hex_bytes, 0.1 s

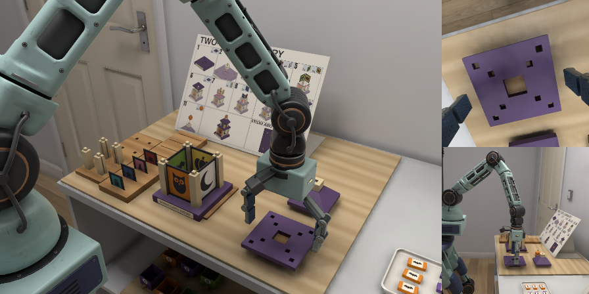R 108 600 629, 0 100 0, -82 0 57, 138. Base. Camera 1447, -1 53 85, 100 3 0

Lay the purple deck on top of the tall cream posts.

8037FE83F800800800005800800800
